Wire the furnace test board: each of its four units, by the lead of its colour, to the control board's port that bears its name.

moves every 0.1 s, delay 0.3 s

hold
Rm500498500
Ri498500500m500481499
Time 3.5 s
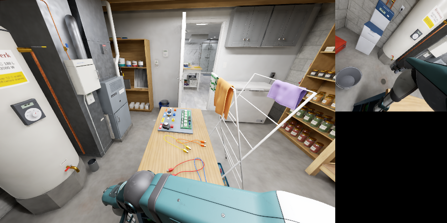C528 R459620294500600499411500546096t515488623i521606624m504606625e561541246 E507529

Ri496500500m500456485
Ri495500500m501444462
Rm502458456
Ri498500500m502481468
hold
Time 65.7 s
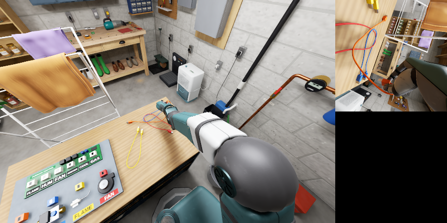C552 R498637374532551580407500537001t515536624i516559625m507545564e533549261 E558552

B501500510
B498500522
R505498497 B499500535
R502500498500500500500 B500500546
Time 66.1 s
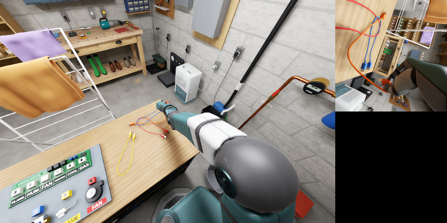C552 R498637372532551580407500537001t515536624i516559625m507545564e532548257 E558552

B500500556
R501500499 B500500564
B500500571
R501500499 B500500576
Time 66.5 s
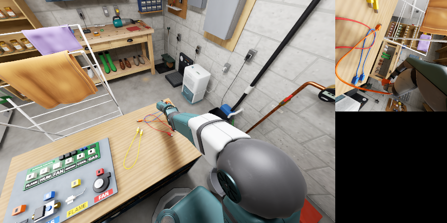C552 R499637371532551580407500537001t515536624i516559625m507545564e532548256 E558552

B500500579
B500500580
B500500578
B500500575
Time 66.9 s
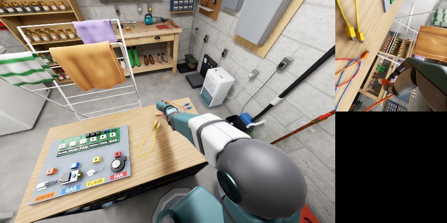C552 R498636371532551580407500537001t515536624i516559625m507545564e531548257 E558552

R499500501500500500500 B500500570
B500500564
B500500555
B500500544
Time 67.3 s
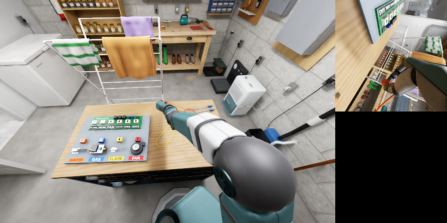C552 R498637373532551580407500537001t515536624i516559625m507545564e531549259 E558552

R501499499 B500500532
B500500520
R501500500 B500500509
R501500500
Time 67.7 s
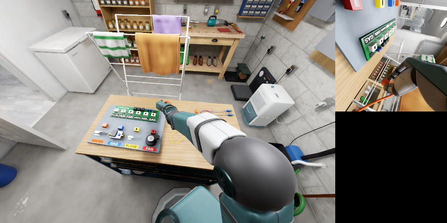C552 R497637374532551580407500537001t515536624i516559626m507545564e531549260 E558552

hold
hold
R500500500
hold
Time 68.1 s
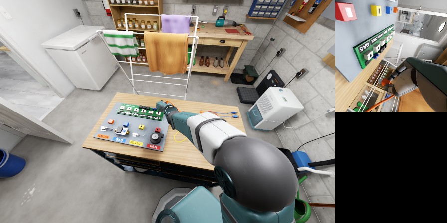C552 R498637374532551580407500537001t515536624i516559625m507545564e531549260 E558552

hold
R484500503499497500500t500506498i500494498
R466500507498495499500t500505499m500500501
R452500510497493499500t500504499i500495499m500500502
R446499511497492499500
